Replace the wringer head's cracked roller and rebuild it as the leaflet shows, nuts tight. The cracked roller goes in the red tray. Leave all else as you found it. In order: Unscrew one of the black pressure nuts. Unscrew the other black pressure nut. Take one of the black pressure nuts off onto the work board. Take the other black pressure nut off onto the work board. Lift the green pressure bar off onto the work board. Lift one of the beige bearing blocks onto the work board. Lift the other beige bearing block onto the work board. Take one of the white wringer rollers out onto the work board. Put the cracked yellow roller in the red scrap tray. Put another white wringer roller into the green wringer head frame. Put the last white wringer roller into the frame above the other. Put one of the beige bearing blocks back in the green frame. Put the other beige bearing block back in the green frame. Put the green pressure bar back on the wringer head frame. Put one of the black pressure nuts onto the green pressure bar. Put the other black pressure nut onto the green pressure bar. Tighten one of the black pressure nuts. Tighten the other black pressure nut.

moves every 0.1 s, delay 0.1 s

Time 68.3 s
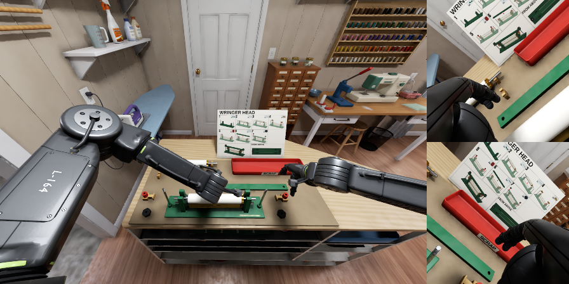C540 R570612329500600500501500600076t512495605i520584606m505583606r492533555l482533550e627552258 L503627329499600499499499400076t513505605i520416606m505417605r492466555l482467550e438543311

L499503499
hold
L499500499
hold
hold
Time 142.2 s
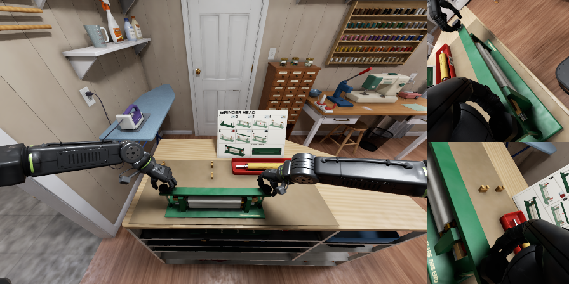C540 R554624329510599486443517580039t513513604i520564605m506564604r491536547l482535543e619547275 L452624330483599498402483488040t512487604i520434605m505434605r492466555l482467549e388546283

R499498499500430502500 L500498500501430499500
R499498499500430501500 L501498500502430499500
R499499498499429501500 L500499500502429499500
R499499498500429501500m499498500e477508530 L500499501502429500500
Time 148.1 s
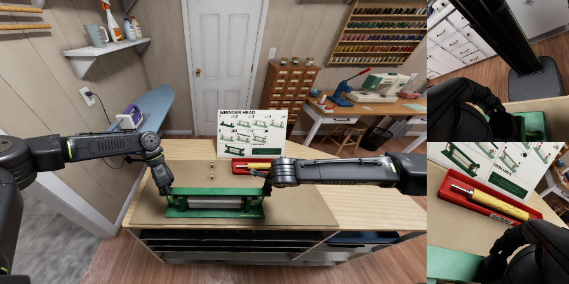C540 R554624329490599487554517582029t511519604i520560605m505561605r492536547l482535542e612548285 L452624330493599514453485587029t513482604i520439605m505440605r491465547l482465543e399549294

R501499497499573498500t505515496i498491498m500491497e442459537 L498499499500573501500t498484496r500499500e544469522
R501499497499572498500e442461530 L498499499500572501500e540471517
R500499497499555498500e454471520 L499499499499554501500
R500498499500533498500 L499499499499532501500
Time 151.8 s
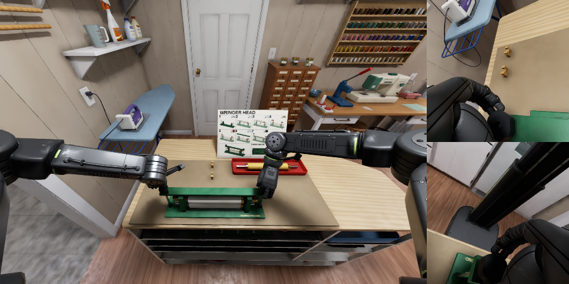C540 R554624329503599515474515405039t513513604i520565605m505565605r492534555l482533550e599544296 L452624330513599489571483432039t512487604i520435605m505434605r491467555l482467550e401541294

R502498499499444499500e470480513 L498497498500443502500e551466519
R501498499499458499500 L499497499500458502500e538476512
R501499499500475499500 L500498499500475501500
hold
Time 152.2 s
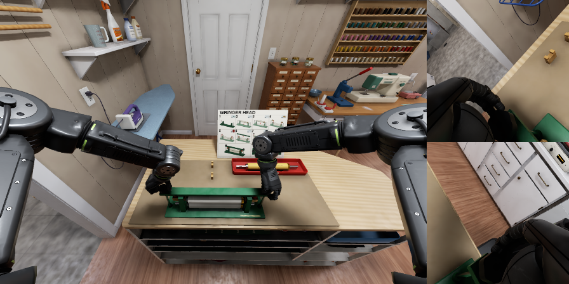C540 R554623329494599514534515407039t513513604i520565605m505565605r492534555l482533550e590536300 L452624330516599498598484486039t512487604i520435605m505434605r491467555l482467550e417529301

L500499499
hold
hold
Rt500505500i500495500m500496500 Lt500496500i500504500m500505500
Rm500495500 Lt500495500i500505500
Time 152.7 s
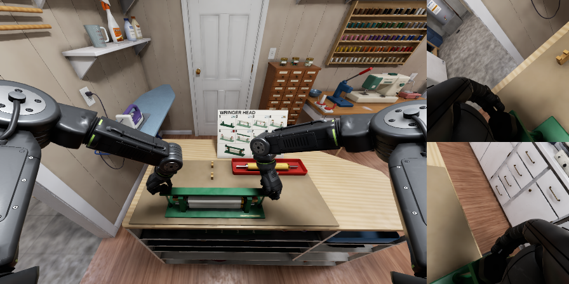C540 R555624329493599513548515413039t513513604i520565605m505565605r492534555l482533550e589536301 L452624330515599500599485501039t512487604i520435605m505434605r491467555l482467550e420528302

Rt500505500i500495500m500495500 Lt500495500m500505500
Rt500499500i500499500m500495500 Lt500496500i500499500m500500499
Rt500505499i500497499m500498499 Lt501498500i500501500m500502499
Rt500512498i499494499m500496499r500500498l501500498 Lt501492498i499505499m500505498r500499499l501500499
Rt501518496i499491498m500494497 Lt501486497i499508499m500508498r500500497l501500498
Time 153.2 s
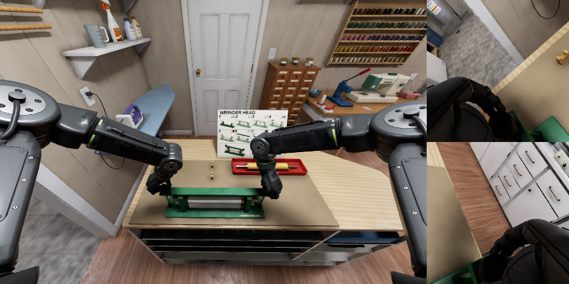C540 R555624329493599513548515413032t513517604i520561605m505561605r492534555l482533550e589536301 L452624330515599500599485501032t512482605i520437605m505438605r491467555l482467550e420528302

Rt501516496r500500497l501500498 Lt501485496i499509498m500509498
R499499498500505500500t501516496i499490498m500492498l500500498 L500499499500505500500t501484496r500500498l500500498
R499499498500518500500r500500498l500500498 L500499499500518500500r500500498l500500498
R499499498500534500500r500500498l500500498e506504498 L500499500500535500500r500500498e495493495
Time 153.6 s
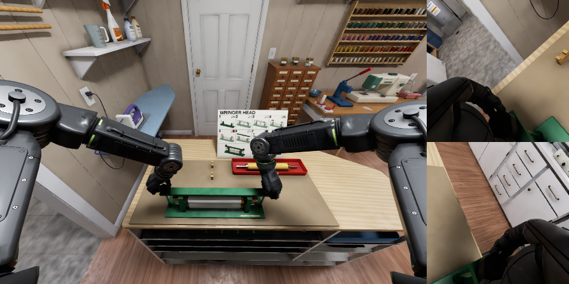C540 R555624329493599513545515412030t513518604i520560605m505561605r492534552l482533547e589536301 L452624330515599500599485499029t512481604i520439605m505439605r492466552l482467547e420528302

R499499498500552500500 L500499500500552500500r500500498l501500498
R499499498500563500500t501516496r500500498l500500498e518504491 L500499500500564500500e469504485
R498499499500570500500 L501499499500570499500r500500498l500500498e448523477
R498499499500572500500e536516479 L501500499500572499500e435539469
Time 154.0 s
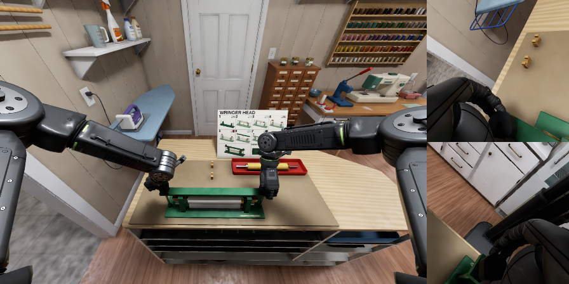C540 R554624329502599515490515402029t513518604i520559605m505560605r492534550l482533545e592537299 L452624330512599491582485444029t512481604i520439605m505439605r492467550l483467545e415526299

R498499500500573500500t502517496i499492498r499501498l500501499e544526472 L501499499501572499500e435547462
R499499500501573500500e546529466 L502499499501573499500r500499499l500499499e439548457
R500499500501573500500 L501499499501573499500e451543457
R500499500501573501500e535514465 L501499499501573499500e463534462
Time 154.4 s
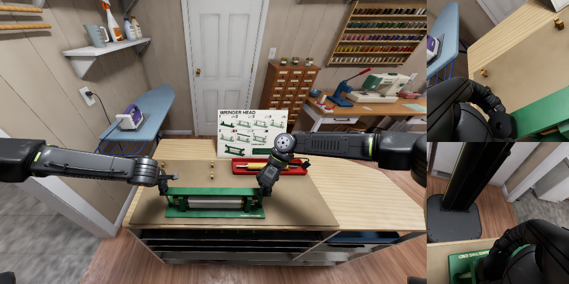C540 R554624329513599509421516440029t513517604i521559605m505560605r491534548l482534544e605543291 L452623330502599484515484402030t511481604i520439605m505439605r492466549l482466544e395539288

R500499500501573501500e531509465 L500500498501573499500
R501499500501573501500e527510467 L501500498501572499500t503485497m500509498r500499499l500499499
R501499500500572501500e521509472 L501499498501571499500e497502496
R501499500501571501500 L501499499500570498500
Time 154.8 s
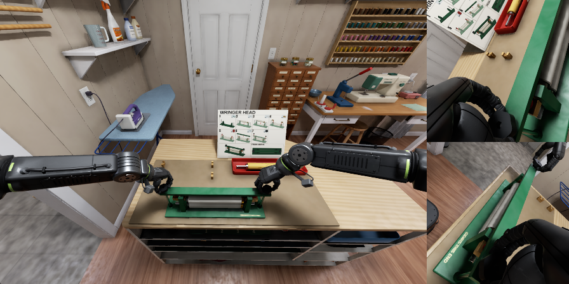C540 R555623329516599497403516518029t513518604i521560605m505561605r491534548l482534543e616546280 L452623330489599488438484423030t512481604i520438605m505439605r492465548l482465543e386546278

R501499500501570501500 L501499498499569498500
R501499500501570501500 L501499498499570498500t500486496i499510498r499499499
R501499500501571501500e498504504 L501500497499571498500
R501499500501572500500 L501500497499573499500
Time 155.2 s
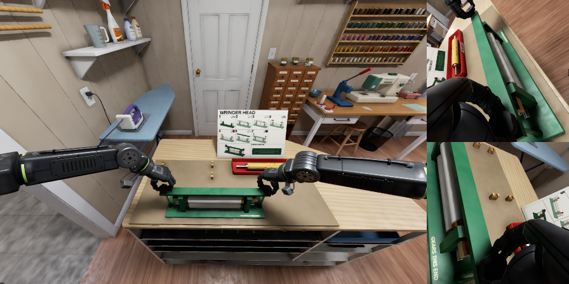C540 R555624329510599487437516576029t512519604i521560605m505561605r491534548l482534543e620548274 L452624330484599498403484480029t514480604i520438605m505439605r492465547l482465543e387549281

R501499500502573499500 L501500497499573499500e528507532
R501499499501574499500e477503532 L500499497499573500500e533500534
R500499499501574499500e467489541 L500499497499573500500e540485536
R500499498500573499500e456473546 L499499498499573500500t500484496i499508499e544474535
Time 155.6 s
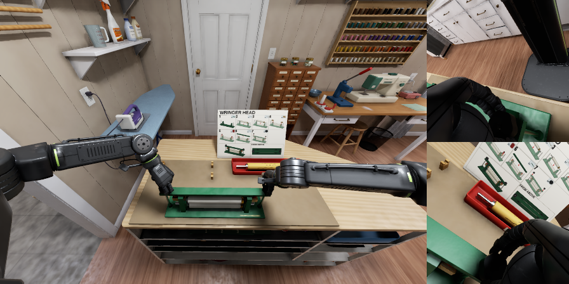C540 R554624329497599484512516598029t512519604i521560605m505561605r491534548l482534543e616550279 L452624330488599510420485558029t513481604i520439605m505440605r491464547l481465543e394552290

R501499498500573498500t504516496i498491498m500491497r500501499l500501499e448462546 L499499498499573500500e546469532
R501499497499573497500e443459542 L498499498500573500500e545469526
R501499497499574497500e441459535 L498499499500573501500e543470521
R500499497499568497500e444463527 L498499499500568501500e538473516
